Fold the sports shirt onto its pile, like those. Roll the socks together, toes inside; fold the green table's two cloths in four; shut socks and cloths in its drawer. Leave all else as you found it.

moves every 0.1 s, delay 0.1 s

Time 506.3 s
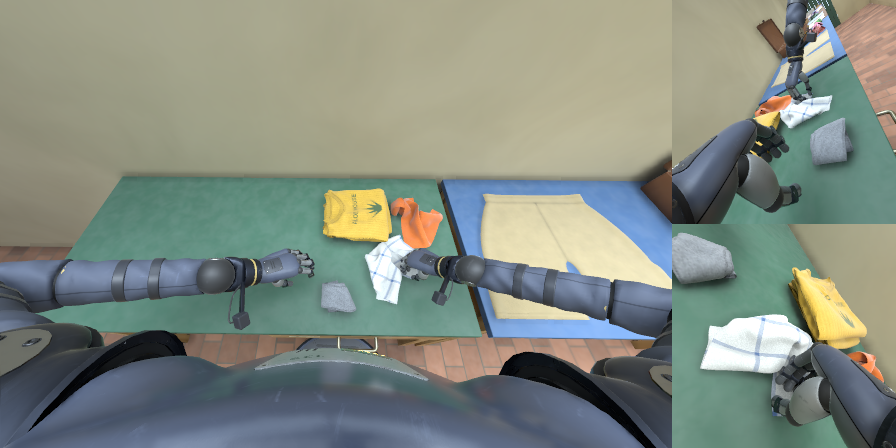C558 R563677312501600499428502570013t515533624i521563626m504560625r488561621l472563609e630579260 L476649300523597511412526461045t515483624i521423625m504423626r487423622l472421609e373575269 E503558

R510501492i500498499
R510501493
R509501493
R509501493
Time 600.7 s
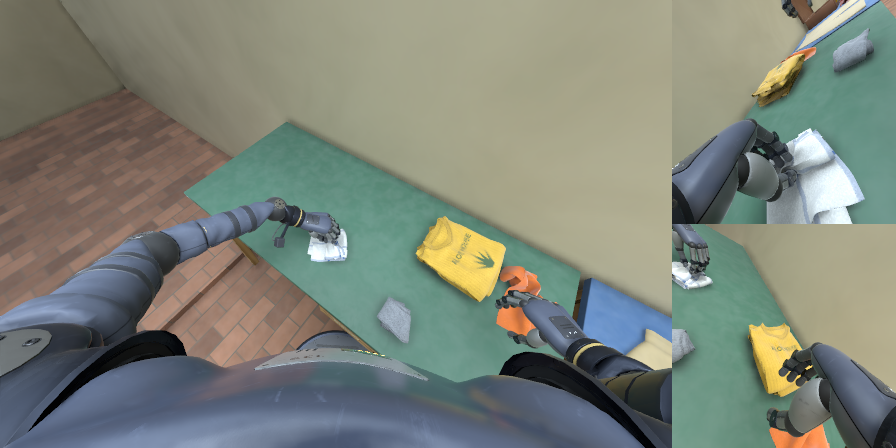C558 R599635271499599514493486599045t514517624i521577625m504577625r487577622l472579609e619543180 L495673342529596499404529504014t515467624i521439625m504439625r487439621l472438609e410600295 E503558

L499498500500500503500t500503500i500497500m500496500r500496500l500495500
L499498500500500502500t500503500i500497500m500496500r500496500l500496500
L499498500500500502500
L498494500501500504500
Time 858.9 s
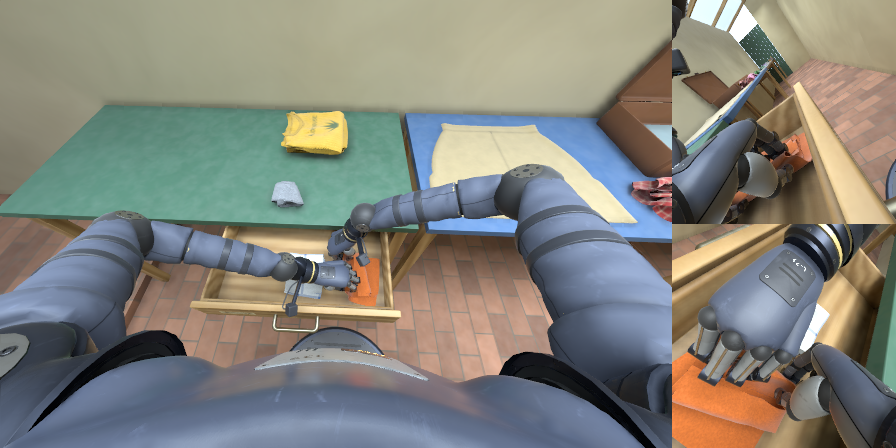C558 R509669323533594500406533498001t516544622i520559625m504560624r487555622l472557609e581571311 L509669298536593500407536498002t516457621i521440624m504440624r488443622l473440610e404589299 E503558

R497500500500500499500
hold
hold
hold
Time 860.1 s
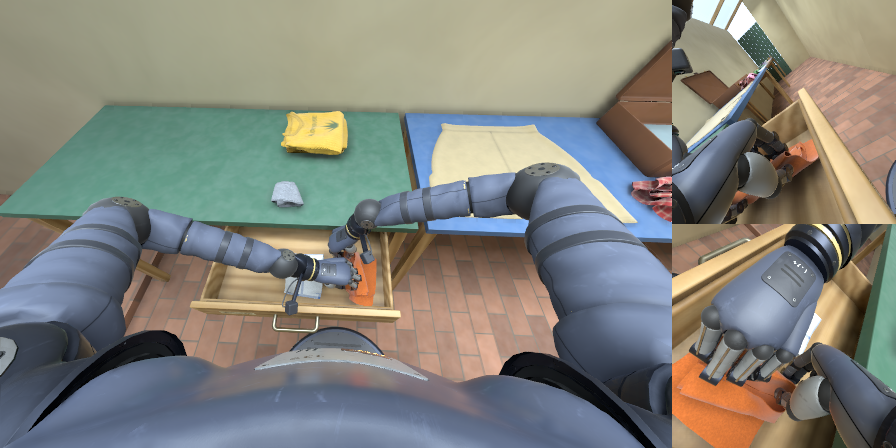C558 R510664323528596501404528498001t516544622i520559625m504560624r487555622l472557609e585570310 L510664298534594500406534498002t516457621i521440624m504440624r488443622l473440610e404584303 E503558

R505490499499500504500 L505490500
R507490500500500503500 L506490500500500502500
R507491500500500503500 L507491500500500502500
R507491500500500503500 L507491500500500502500
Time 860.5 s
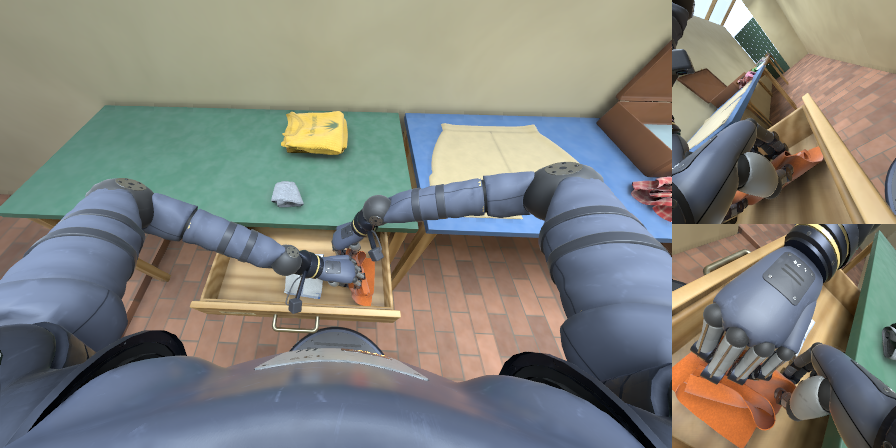C558 R512660323523597501403523498001t516544622i520559625m504560624r487555622l472557609e590568308 L512660298530595500405530498002t516457621i521440624m504440624r488443622l473440610e408578308 E503558

R508491500500500502500 L507491500500500502500
R508491500500500502500 L508491500500500502500
R508491500500500503500 L508491500500500502500
R508491500500500503500 L508491500500500502500
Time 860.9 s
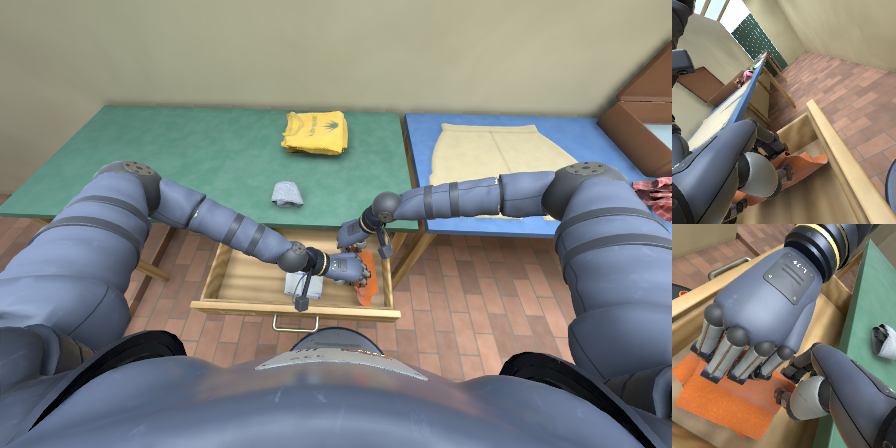C558 R515656323519598501402519498001t516544622i520559625m504560624r487555622l472557609e596566306 L515656298528596500404528498002t516457621i521440624m504440624r488443622l473440610e413572313 E503558

R508491500499500503500 L508490500500500502500e516483511
R507491500499500503500 L507491500500500502500
R507492500500500502500 L507492500500500502500
R505495500500500501500 L504494500
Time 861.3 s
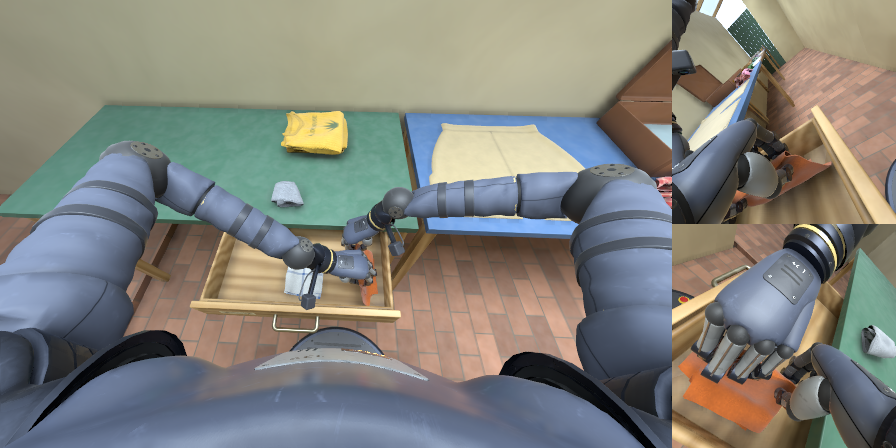C558 R519652323515599500401515498001t516544622i520559625m504560624r487555622l472557609e601564303 L518652298525597500403525498002t516457621i521440624m504440624r488443622l473440610e420566317 E503558

hold
hold
R499500500 L500500500
hold
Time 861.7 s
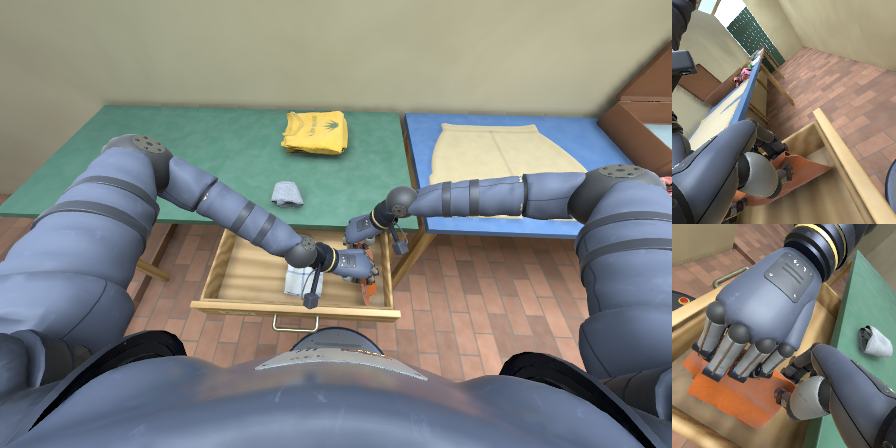C558 R519651323514599500401514498001t516544622i520559625m504560624r487555622l472557609e603564303 L519651299524597500403524498002t516457621i521440624m504440624r488443622l473440610e422563318 E503558

hold
R498503500 L497503500
R495506500500500499500e492500505 L494507500500500499500
R493508500500500498500 L493508500500500498500
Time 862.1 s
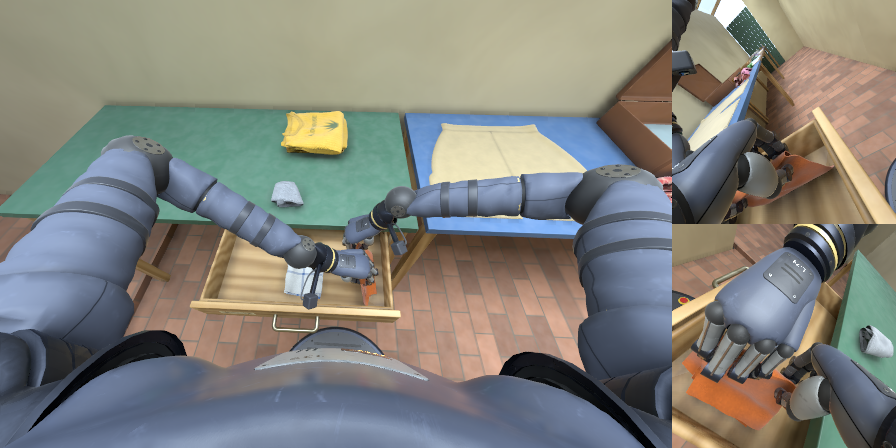C558 R519652323514599500401514498001t516544622i520559625m504560624r487555622l472557609e602564303 L518652299524597500403524498002t516457621i521440624m504440624r488443622l473440610e421564318 E503558

R492507501501500498500 L493508500
R493507501500500498500 L494507500500500499500
R494507500500500498500 L495507500500500498500
R495508500500501498500 L494508501
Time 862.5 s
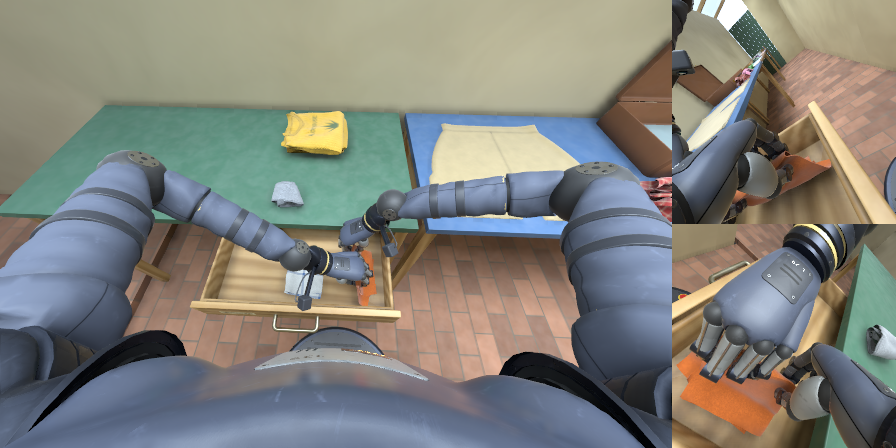C558 R516656324518598500402518498001t516544622i520559625m504560624r487555622l472557609e598565305 L516655299527596500404527498002t516457621i521440624m504440624r488443622l473440610e417569315 E503558

R494508500500500498500 L493508501500500499500
R493508500500500498500 L494507500500500498500
R493508500501500498500 L494508500
R494507500501500498500 L494508500500500499500
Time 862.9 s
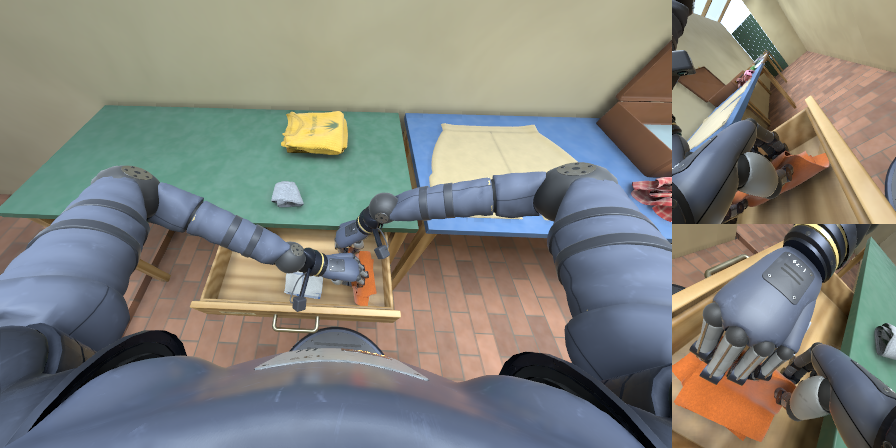C558 R513659324521598500402521498001t516544622i520559625m504560624r487555622l472557609e593567307 L513659299529596500404529498002t516457621i521440624m504440624r488443622l473440610e412574312 E503558

R495507500500500498500 L494507500500500498500
R494507500500500498500 L494507500500500498500
R494507500500500498500 L494508500500500498500
R494507500500500498500 L494507500
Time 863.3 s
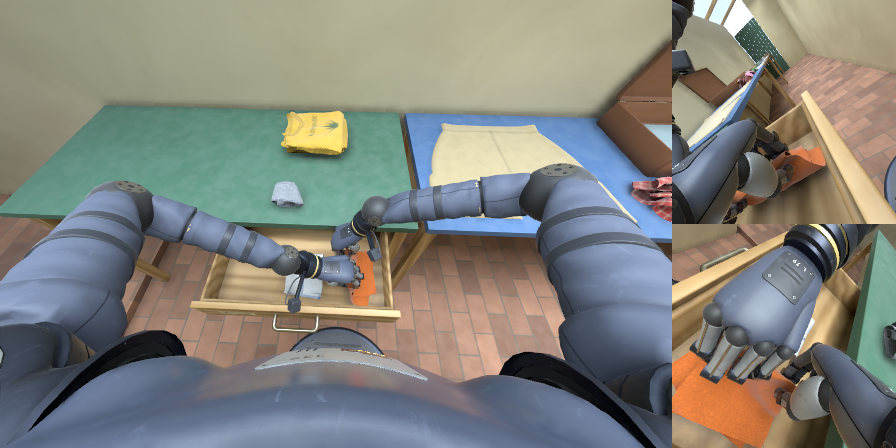C558 R511662324524597500403524498001t516544622i520559625m504560624r487555622l472557609e589569308 L511662299531595500405531498002t516457621i521440624m504440624r488443622l473440610e408578308 E503558

R495508501500500498500 L494507500500500498500
R494507501500500498500 L494507500
R494507500500500497500 L494507500500500498500
R493506500501500497500 L494506500
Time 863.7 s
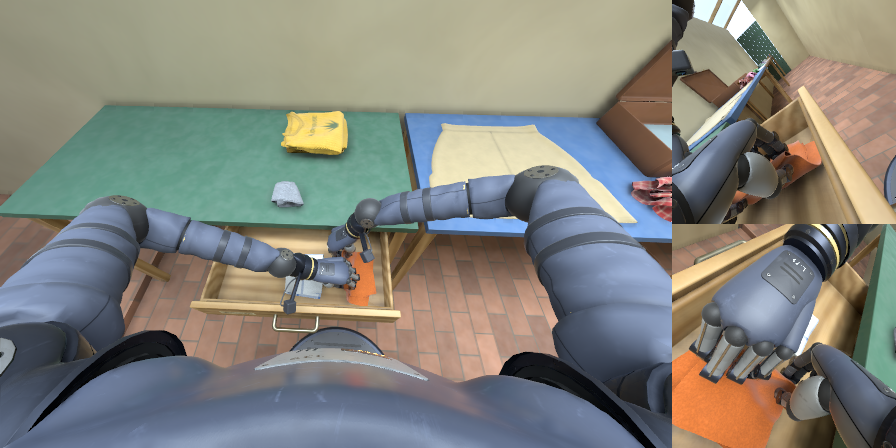C558 R509665324527596500404527498001t516544622i520559625m504560624r487555622l472557609e585571310 L508665299533594500406533498002t516457621i521440624m504440624r488443622l473440610e404583303 E503558

R492505500501500497500 L493506500500500498500
R492504500500500497500 L492505500
R492504500500500497500 L492505500500500498500
R492505500500500497500 L493504500
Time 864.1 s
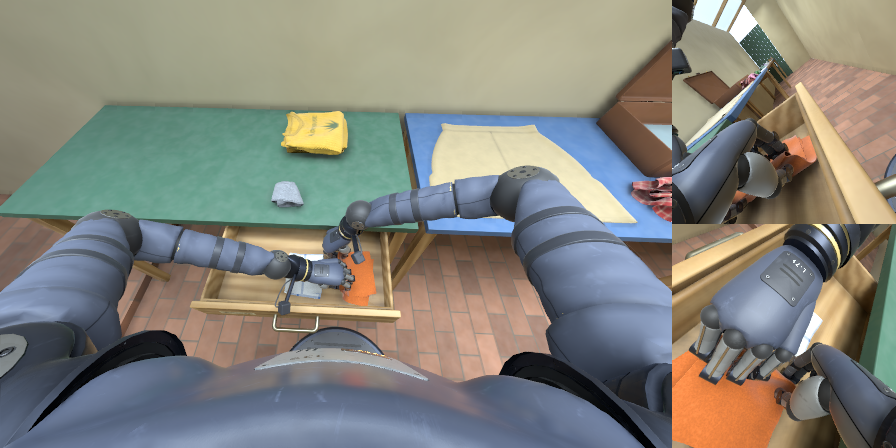C558 R506667324531595500405531498001t516544622i520559625m504560624r487555622l472557609e580572311 L505667299536593500407536498002t516457621i521440624m504440624r488443622l473440610e400587298 E503558

R493505500500500497500 L493504500500500499500
L496503500
R499500501 L498501501
hold
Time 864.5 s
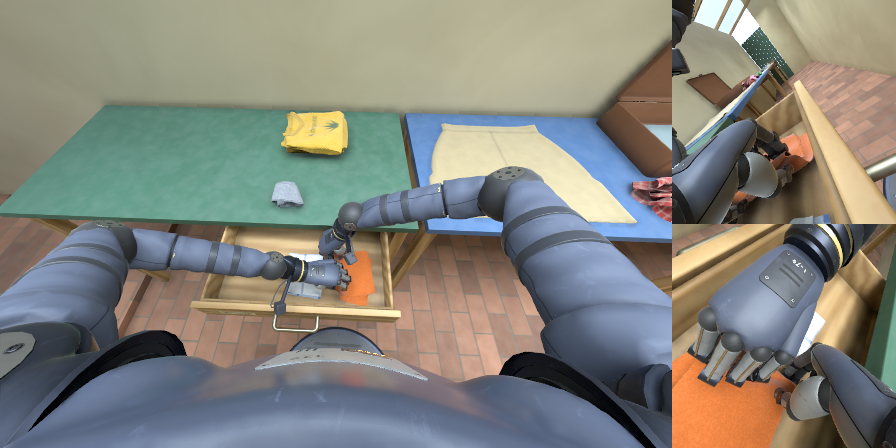C558 R503669324534594500406534498001t516544622i520559625m504560624r487555622l472557609e575574312 L503669299537593500407537498002t516457621i521440624m504440624r488443622l473440610e398589294 E503558

R500500500
hold
R499500500t501507497i500493498r500501500l500501500 Lt501495499i500506499m500501500r500499500
R499499500t500499500i500496499m500499500r500503500l500503500 L499499499t500502501i500502500m500500501r500497500l500498500
R499498500t499489502i501503500m500503500r500508500l500508500 L498498500t499512503i500496501m500496501r500493500l500493500
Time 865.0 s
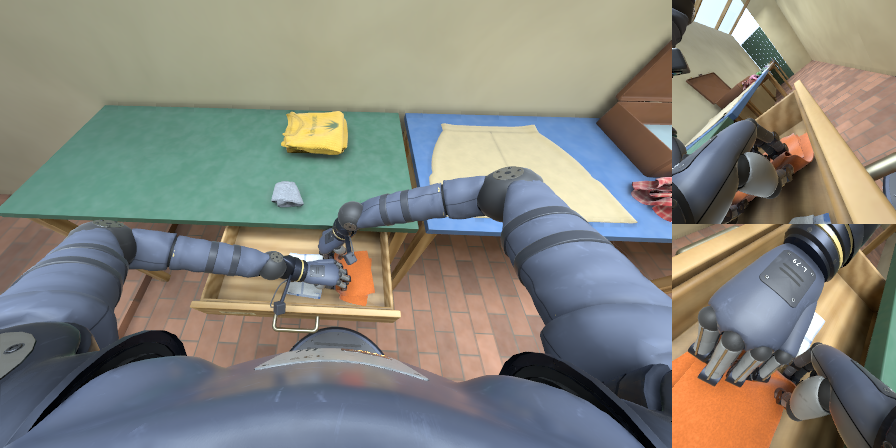C558 R503669324534594501406534498001t516543622i520559625m504560624r487555622l472557609e575574312 L503669299537593500407537498002t516457622i521441625m504439624r488442622l473440610e397589294 E503558

R498498500i501502501m500501501r500506500l500505500 L498498500i500497501m500498501r500496500l500495500
R498498500t499485502i501508501m500506501r500509500l500508500 L499498500t500515502i500492500m500494500r500493500l500493500
R498498500t500494501i500503500m500502500r500503500l501503500 L499498500t500506501i500497500m500499500r500498500l500498500
R498498500t500493501i500506500m500506500r500506500l501507500 L498498500t500507500i500494500m500495500r500494500l500494500
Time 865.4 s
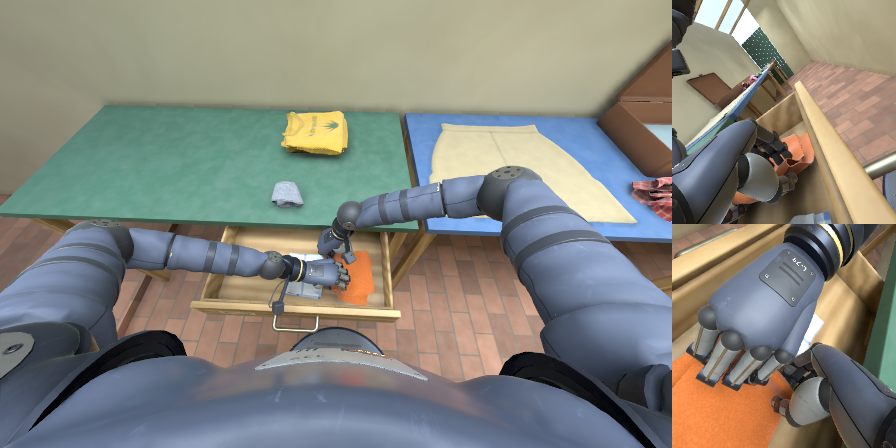C558 R502668324534594501406534498018t515530624i521563626m504563625r487564622l472565609e575573312 L502668299537593500407537498020t515471624i521436625m504435625r488435622l473433610e397588294 E503558

R498498500t500499500i500501500m500501500r500501500l500501500 L498498500t500501500i500499500m500499500r500499500l500499500
R498498500t500495500i500505500m500506500r500506500l500506500e501503499 L498498500t500504500i500495500m500495500r500495500l500495500
Rt500499500i500501500m500501500r500501500l500501500e502506498 Lt500499500i500499500m500499500r500499500l500500499
R499499500t500494500i500506500m500506500r500506500l500506500 L499498500t500505500i500495500m500495500r500495500l500495500
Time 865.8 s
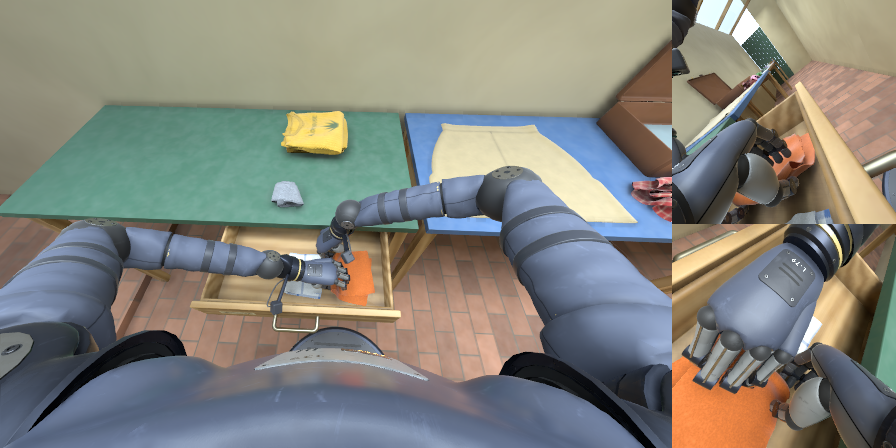C558 R502667324534594501406534498026t515526624i521567625m504567625r487568622l472570609e575573312 L501667299537593500407537498028t515475624i521431625m504432625r488431622l473429610e396587294 E503558

R499498500t500499500i500501500m500501500r500501500l500501500 L498498500t500501500i500499500m500499500r500499500l500499500
R498498500t500494500i500506500m500506500r500506500l500506500 L498498500t500506500i500495500m500495500r500495500l500494500
R498498499 L498498500
hold
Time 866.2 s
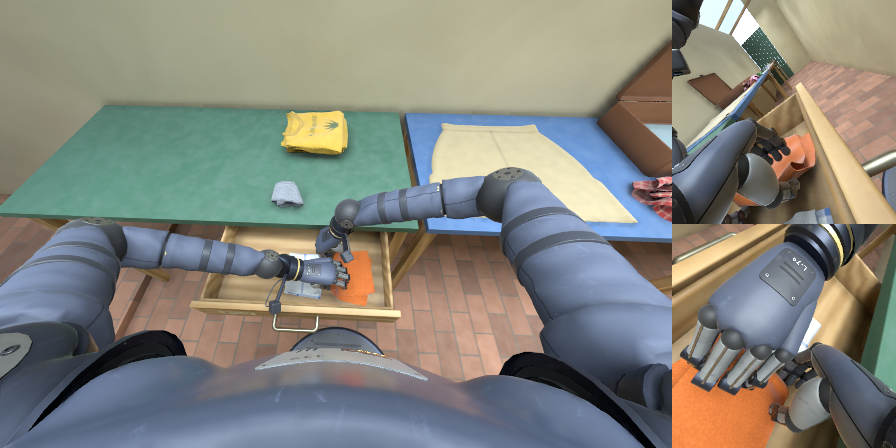C558 R501667324534594501406534498035t515522624i521572625m504572625r487573622l472575609e575574312 L500666299537593500407537498035t515478624i521428626m504428625r488428622l473426609e395586294 E503558

R499499500
hold
hold
hold
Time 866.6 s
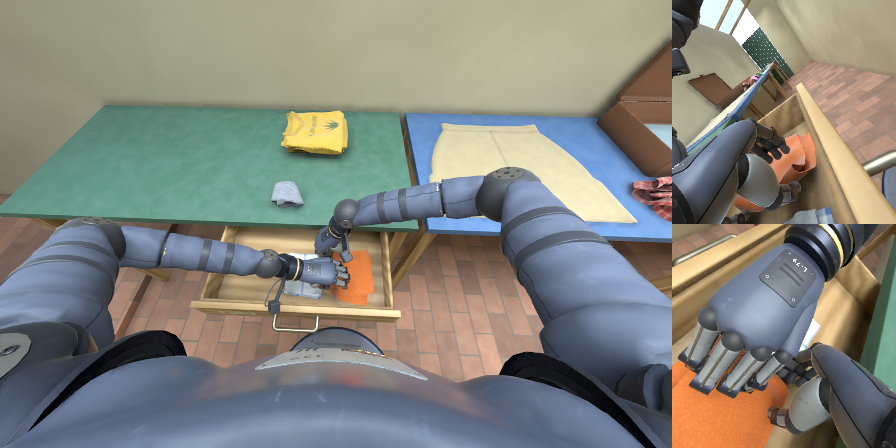C558 R501666324534594501406534498040t515519624i521574625m504574625r487575622l472577609e574574312 L500666299537593500407537498040t515480624i521426626m504426625r488425622l473423609e395586294 E503558

hold
R498491500500500501500t500499500i500501500m500501500r500501500l500501500 L498491500t500501500i500499500m500499500r500499500l500499500
R496482500500500503500t500498500i500502500m500502500r500502500l500502500 L496482500500500502500t500502500i500498500m500498500r500498500l500498500
R496478501500500504500 L495478500
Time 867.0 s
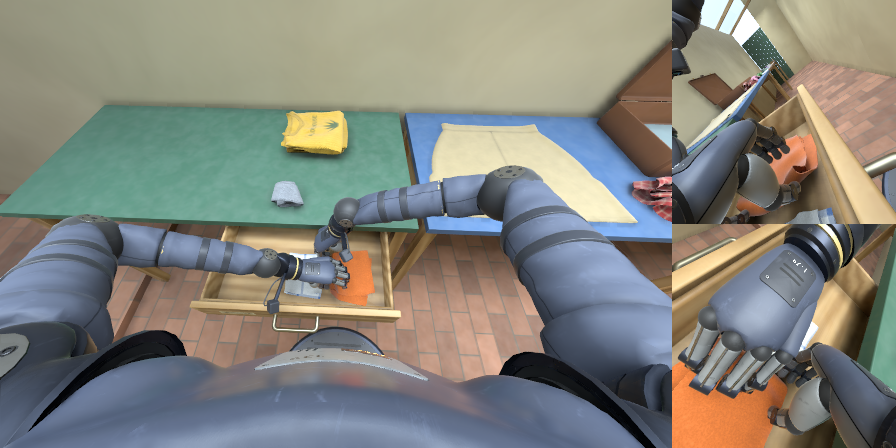C558 R500664324533594501406533498041t515519624i521575625m504575625r487576622l472577609e575573312 L500664299537593500407537498040t515481624i521425626m504426625r488425622l473423609e394585294 E503558

R498478500500500504500 L495478501500500503500t500504500i500497500m500496500r500496500l500497500
R506477499500501505500 L493477502500500504500m500497500
R514475498500501506500 L492475504500501505500t500504500i500497500m500497500r500497500l500497500
R520475498499501507500 L491475505500501506500i500497500m500498500r500497500l500497500
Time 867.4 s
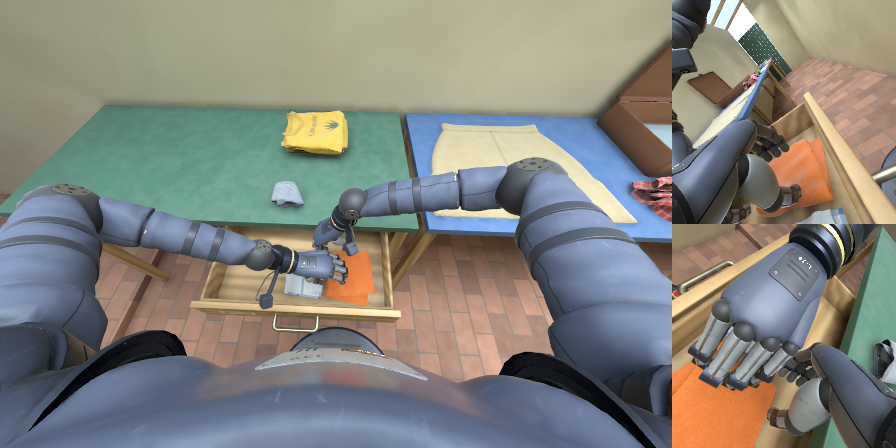C558 R501654324526596501404526499044t514518624i521576625m504576625r487577622l472579609e580569312 L497654300532595500405532499047t515484624i521422626m504422625r488421622l473420609e394572300 E503558

R520475498499501507500 L491475505500501506500t500503500i500496500m500497500r500497500l500496500
R520476498500501506500 L490475505500501506500t500503500m500497500r500497500
R519475498500501507500 L490475505500502506500t500503500i500497500m500497500r500497500l500497500
R519475498500501507500 L490475505500502506500t500503500i500497500m500497500r500497500l500497500
